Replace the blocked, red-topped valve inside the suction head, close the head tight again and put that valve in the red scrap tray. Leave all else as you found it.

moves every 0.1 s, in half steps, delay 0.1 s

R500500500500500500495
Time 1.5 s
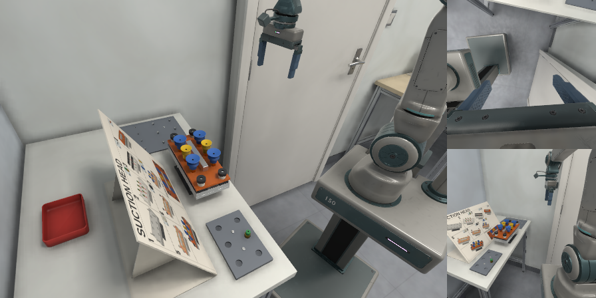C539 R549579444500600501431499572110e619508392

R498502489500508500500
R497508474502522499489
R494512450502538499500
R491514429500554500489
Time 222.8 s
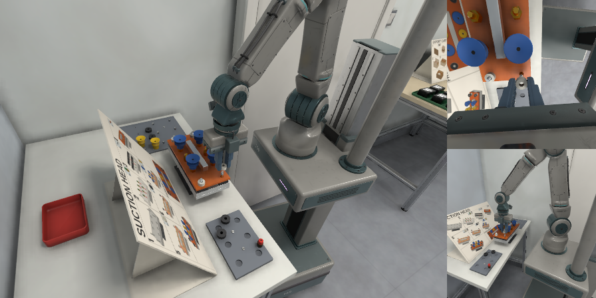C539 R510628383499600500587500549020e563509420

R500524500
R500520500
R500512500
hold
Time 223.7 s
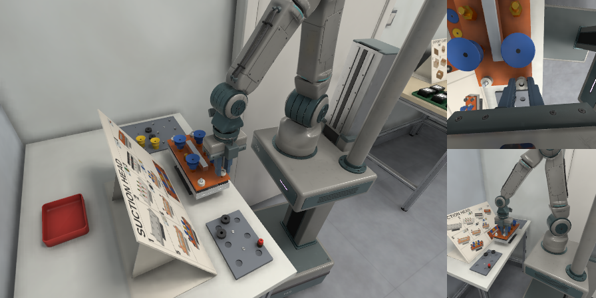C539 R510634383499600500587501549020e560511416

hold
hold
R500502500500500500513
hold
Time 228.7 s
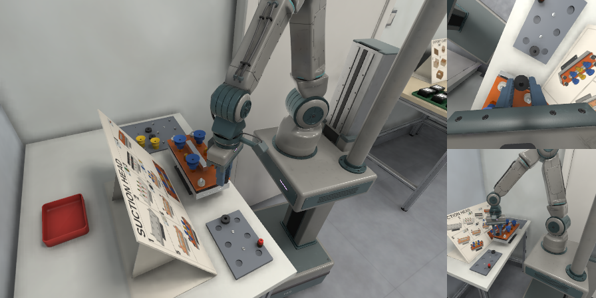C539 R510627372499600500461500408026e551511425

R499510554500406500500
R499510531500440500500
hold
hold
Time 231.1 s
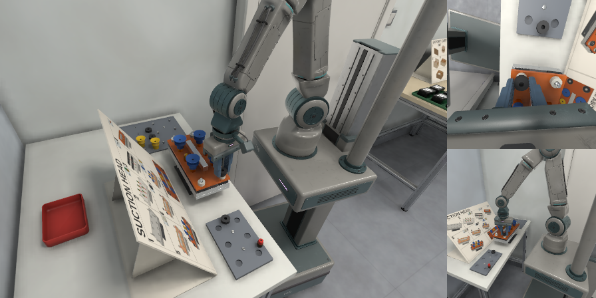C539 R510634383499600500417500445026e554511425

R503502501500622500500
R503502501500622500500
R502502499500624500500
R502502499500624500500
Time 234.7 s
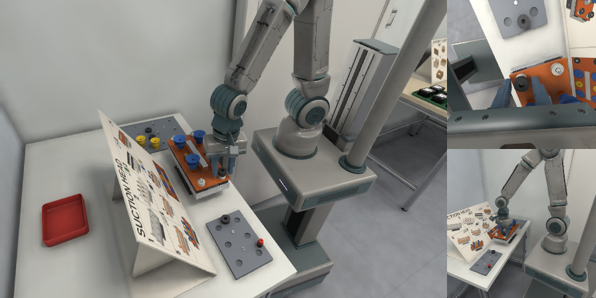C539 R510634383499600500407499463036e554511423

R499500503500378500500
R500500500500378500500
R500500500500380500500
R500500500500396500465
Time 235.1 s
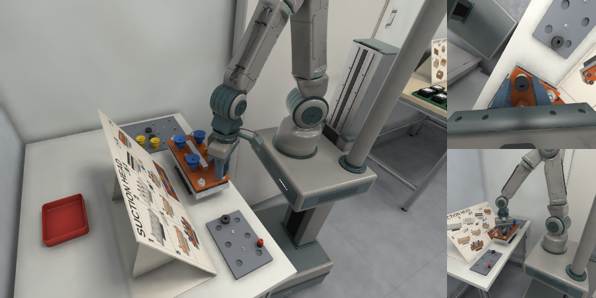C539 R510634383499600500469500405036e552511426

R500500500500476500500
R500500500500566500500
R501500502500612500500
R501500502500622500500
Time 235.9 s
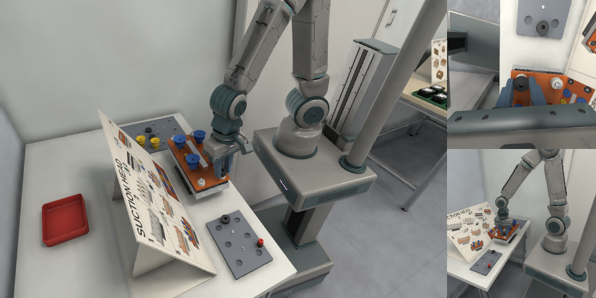C539 R510634383499600500416500445026e553511424

R501500502500622500500
R501500502500622500500
R501500502500620500500
R500500500500620500500
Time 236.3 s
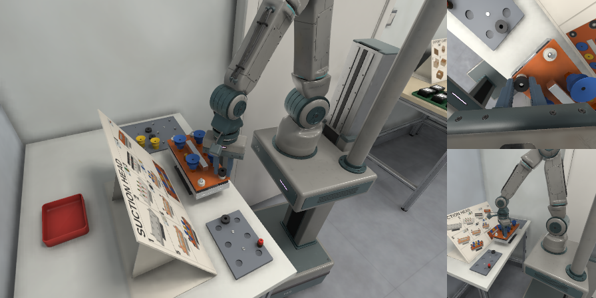C539 R510634383500600500405500531026e555511422

R500500500500622500500
R500500500500622500500
R500500500500622500500
R500500500500622500500
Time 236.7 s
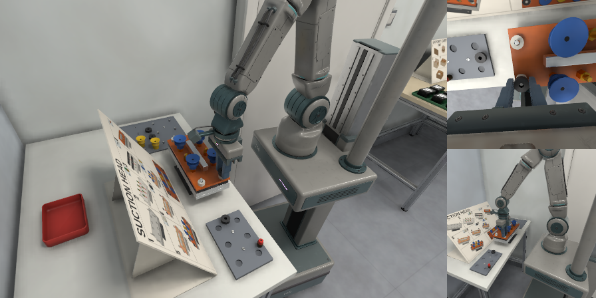C539 R510634383500600500463500593026e556511421

R500500500500620500500
R500500500500620500500
R500500500500622500500
R500500500500622500500
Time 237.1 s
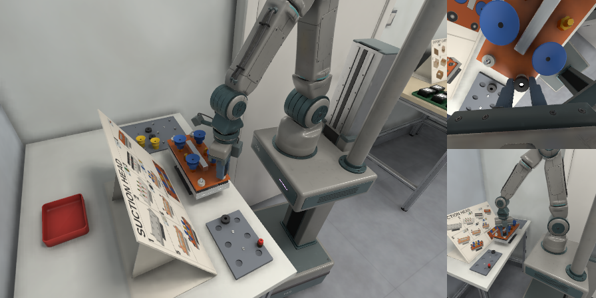C539 R510634383499600500548500588026e557511419

R500500500500622500500
R500500500500622500500
R500500500500622500500
R500500500500612500500
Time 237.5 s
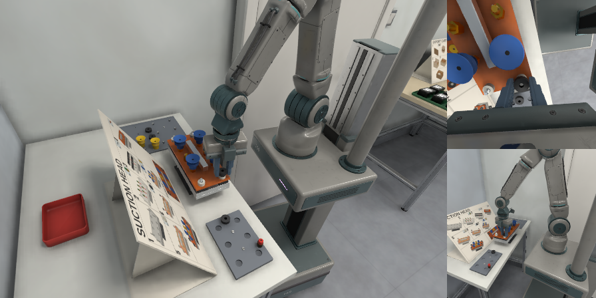C539 R510634383499600500598501518026e558511418

R500500500500572500500
R500500500500528500500
hold
hold
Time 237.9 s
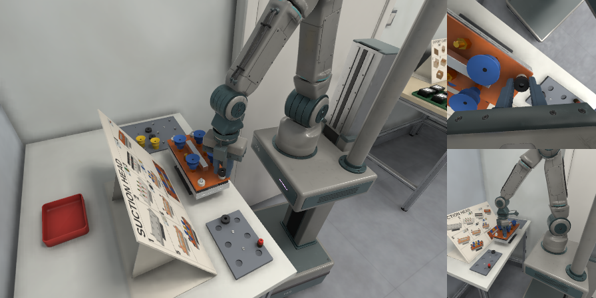C539 R510635383499600500593501464026e559511417

R500500500500450500510
R500500500500402500500
R501500502500380500500
R501498502500378500500
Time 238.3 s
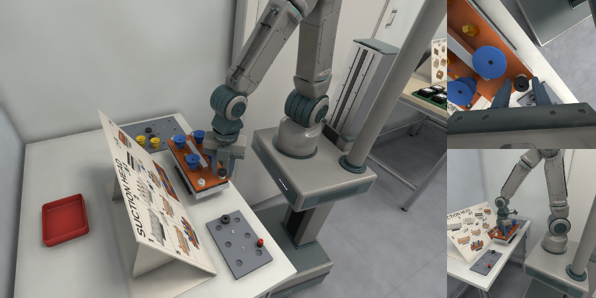C539 R510635383499600500600501498036e558511417

R500498500500378500500
R500500500500380500500
R500500500500380500500
R501500502500378500500
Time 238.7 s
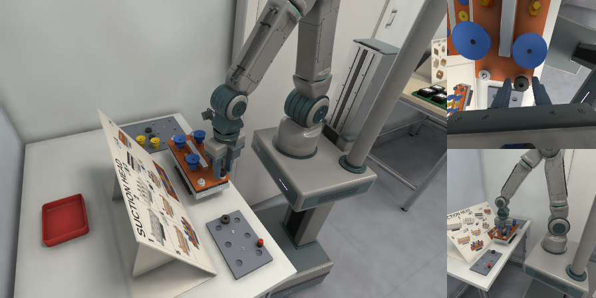C539 R510634383499600500565501576036e557510419

R500500500500378500500
R500500500502378499500
R498500501502378499500
R498500501500380500500
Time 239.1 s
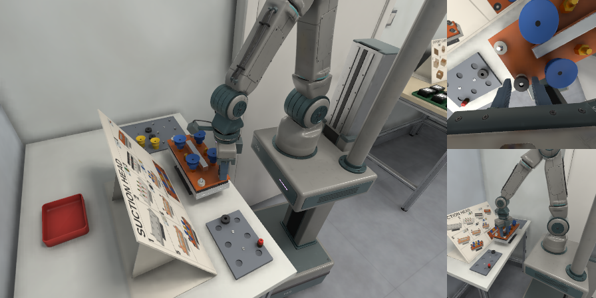C539 R510634383499600500482500598036e556511420

R500500500500380500500
R500500500500378500500
R500500500500378500500
R500500500500378500500
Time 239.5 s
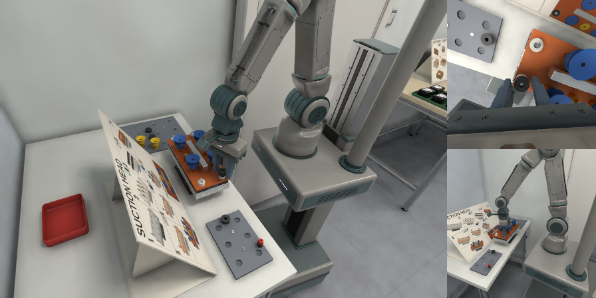C539 R510634383499600500413499549036e555511422

R500500500500378500500e490502515
R500500500500380500500
R498500501500380500500
R500500500500378500500
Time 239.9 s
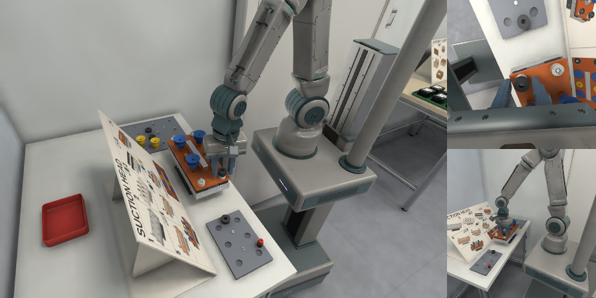C539 R510634383499600500407500464036e553511424

R500500500500378500500
R500500500500380500500
R500500500500380500500
R500500500500394500464
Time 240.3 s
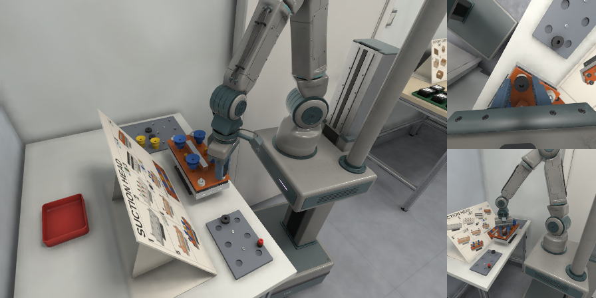C539 R510634383499600500469500405036e552511426

R500500500500476500500
R500500500500566500500
R501500502500612500500
R501500502500622500500
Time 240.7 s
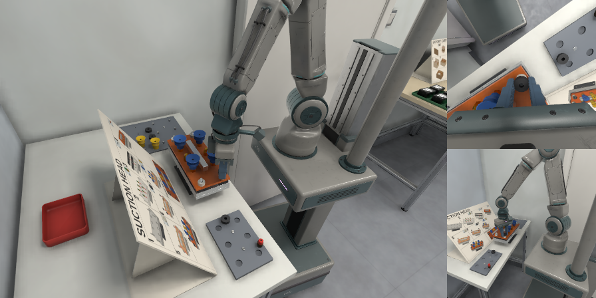C539 R510635383499600500489500401024e551511427

R501500502500622500500
R500500500500622500500
R500500500500622500500
R500500500500622500500
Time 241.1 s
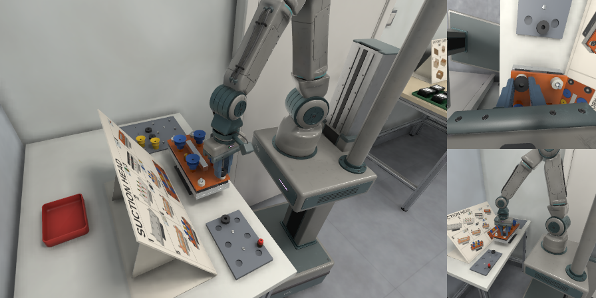C539 R510635383500600500416500445024e553511424

R500500500500622500500
R500500500500622500500
R500500500500620500500
R500500500500620500500
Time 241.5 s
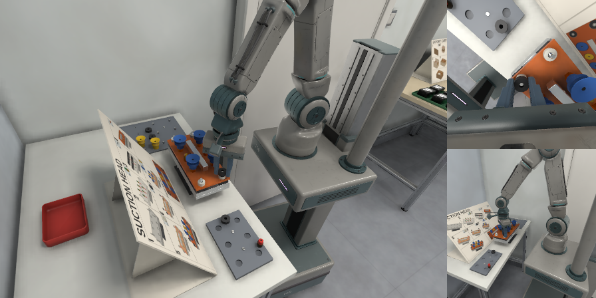C539 R510635383500600500405500531024e555511422

R500500500500622500500
R500500500500622500500
R500500500500622500500
R500500500500622500500
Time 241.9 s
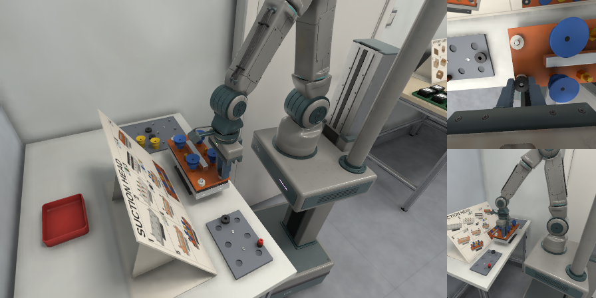C539 R510635383499600500463500593024e556511421

R500500500500620500500
R500500500500620500500
R500500500500622500500
R500500500500622500500
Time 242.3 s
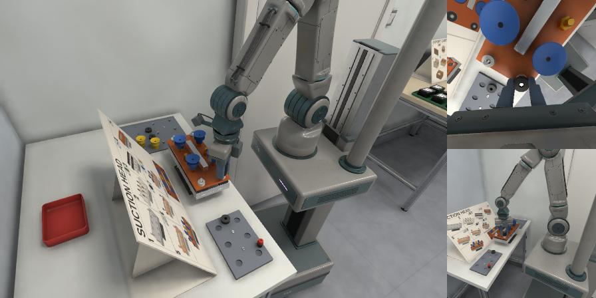C539 R510635383499600500548500588024e557511419

R500500500500622500500
R500500500500622500500
R500500500500622500500
R500500500500612500500
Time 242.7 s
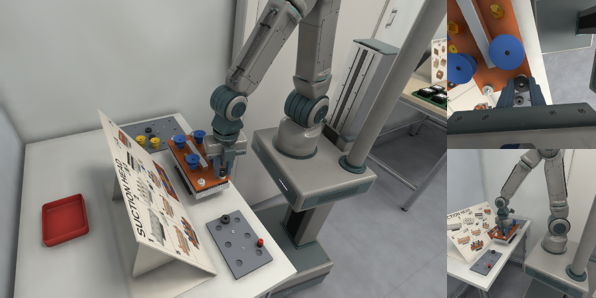C539 R510635383499600500598501518024e558511418

R501500502500572500500
R501500502500528500500
hold
hold
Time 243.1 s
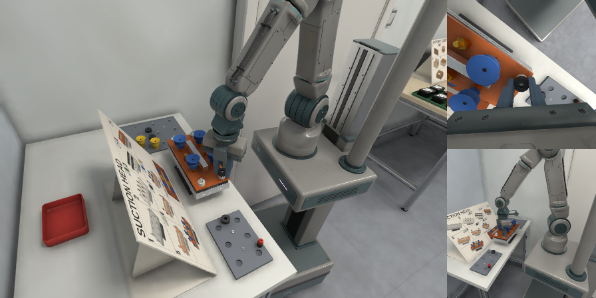C539 R510635383500600500593500464024e559511417

R501500502500450500511
R501500502500402500500
R500500500500380500500
R500500500500378500500
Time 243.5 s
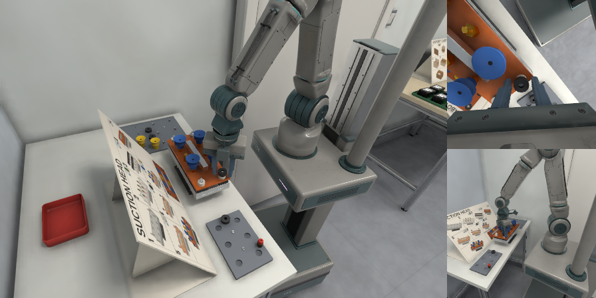C539 R510635383500600500600500497035e558511417

R500500500500378500500
R500500500500378500500
R500500500500378500500
R500500500500380500500
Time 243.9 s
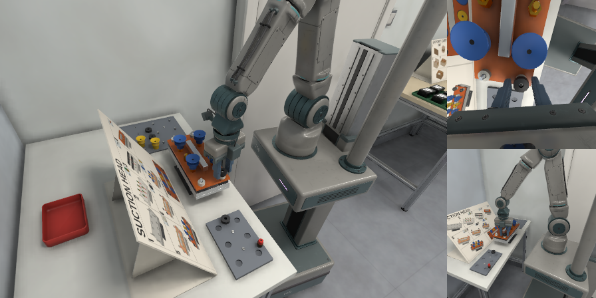C539 R510635383499600500565501576035e557511419

R500498500500380500500
R498498501500378500500
R498500501500378500500
R500500500502378499500
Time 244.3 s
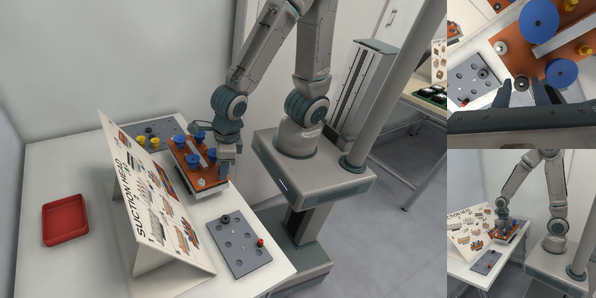C539 R510635383499600500483500598035e556511420

R500500500502380499500
R500500500500380500500
R501500502500378500500
R501500502500378500500
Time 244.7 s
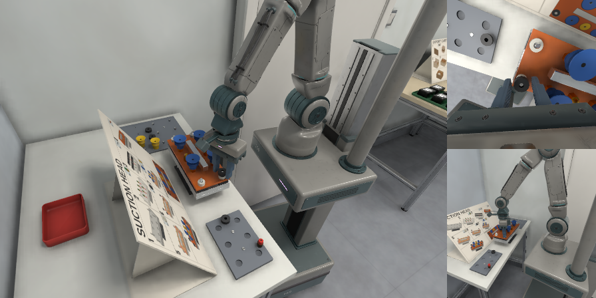C539 R510635383499600500413499549035e555511422

R500500500500378500500e487502514
R500500500500378500500
R500500500500380500500
R500500500500380500500
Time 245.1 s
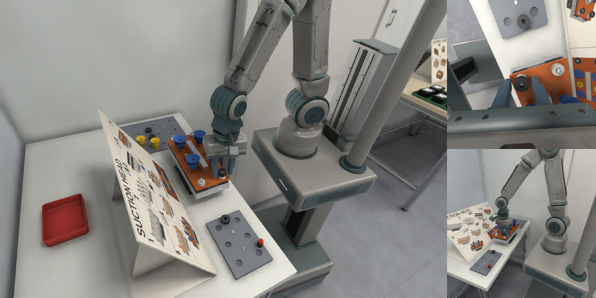C539 R510635383499600500407499463035e553511424

R500500500500380500500
R500500500500378500500
R500500500500378500500
R499500498500394500465
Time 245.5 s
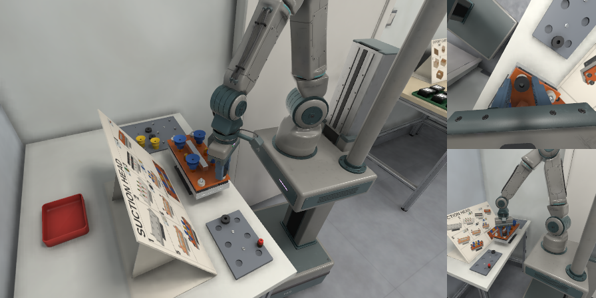C539 R510635383499600500459500409035e551511426

R500500500500478500500
R500500500500566500500
R500500500500612500500
R500500500500622500500
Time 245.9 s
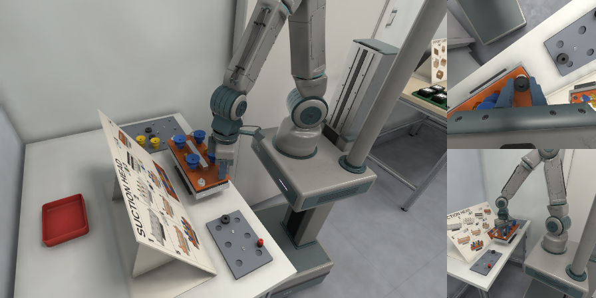C539 R510635383499600500489500401026e551512427

R500500500500622500500
R500500500500622500500
R501500502500622500500
R501500502500622500500
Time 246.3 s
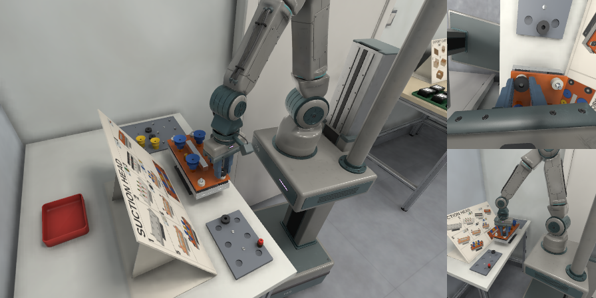C539 R510635383500600500416500445026e553511424

R501500502500622500500
R501500502500622500500
R501500502500620500500
R501500502500620500500
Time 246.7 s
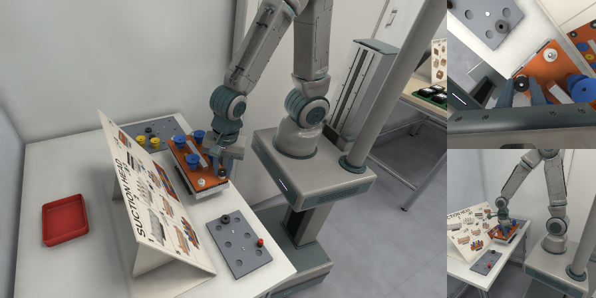C539 R510635383500600500405500531026e554511422

R501500502500622500500
R501500502500622500500
R501500502500622500500
R501500502500622500500
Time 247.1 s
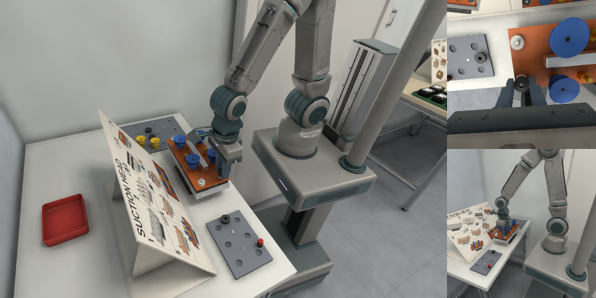C539 R510635383500600500463500593026e556511421

R501500502500622500500
R501500502500620500500
R501500502500622500500
R501500502500622500500
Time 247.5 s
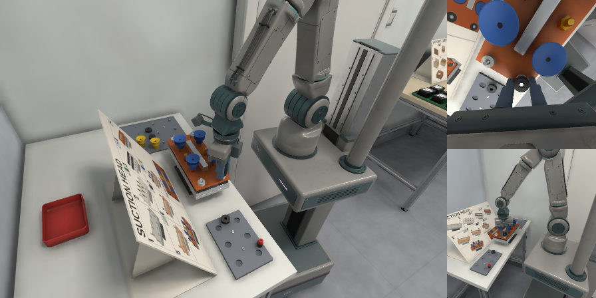C539 R510635383499600500548501588026e557511419

R500500500500622500500
R500500500500624500500
R500500500500622500500
R500500500500614500500
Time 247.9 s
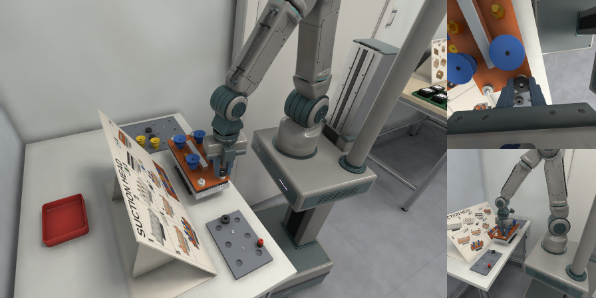C539 R510635383499600500598501519024e558511418

R500500500500576500500
hold
hold
R500500500500504500500
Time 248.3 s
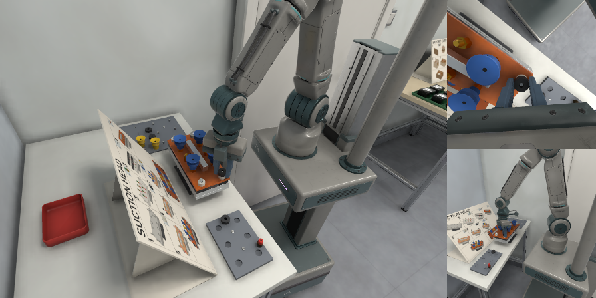C539 R510635383499600500594501466026e559511417

hold
R500500500500504500512
hold
hold
hold
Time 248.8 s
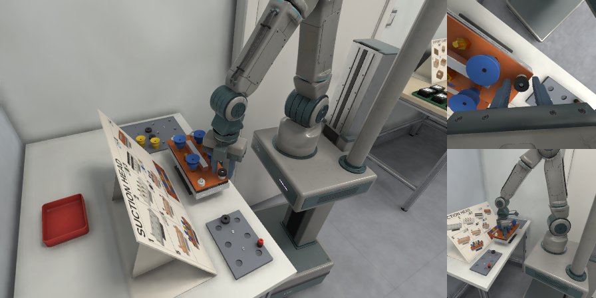C539 R510635383499600500594501465038e558511417

R500496500500496500500
R500478500500470500500
R501460497500442500500
R502466480500418500500
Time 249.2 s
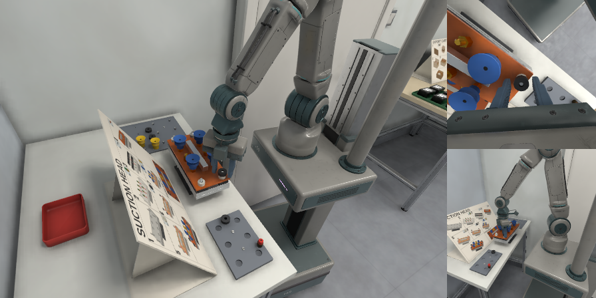C539 R510633383500600500596500472038e560510418

R506486462500402500500
R506506450500396500500
R506516450500396500500
R507524452500396500500
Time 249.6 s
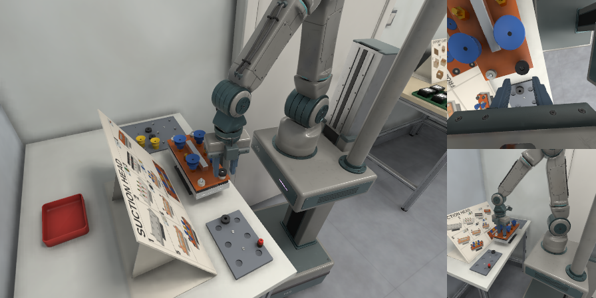C539 R511629376499600500593501538038e560510418

R507528452500396500500
R506534455500396500500
R505538458500396500500e454518476
R503540461500396500500
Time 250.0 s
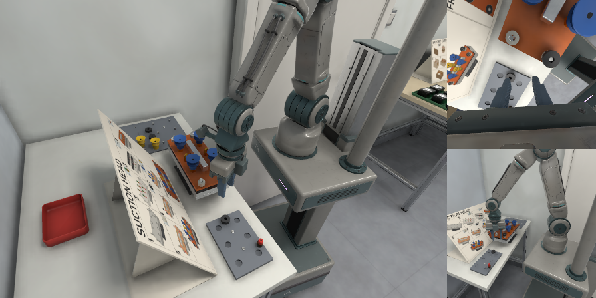C539 R513635366499600500541500591038e554513411

R503542466499398498500
R504544472499406498500
R504540479500420500500
R503524489500450500500
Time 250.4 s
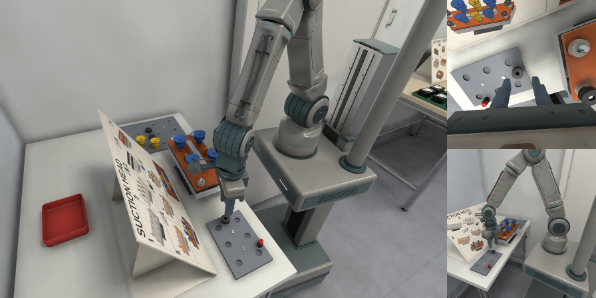C539 R513644359500600500469500595038e543518406

hold
R500500500
hold
R500504500
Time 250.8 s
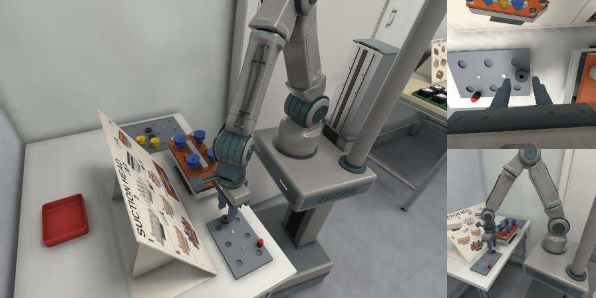C539 R514647357500600500449500586038e540520405

R498518501
R499532503
R500538500
R500532500
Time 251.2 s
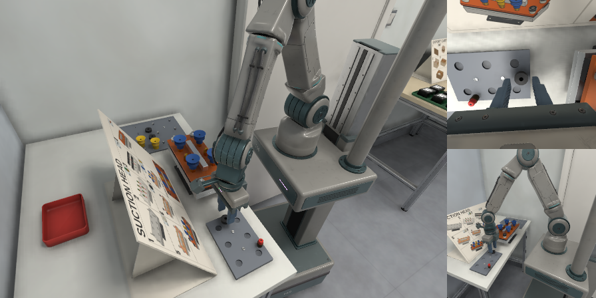C539 R513651357500600500449500586038e538521403

R500518500
hold
hold
R500500500500500500463
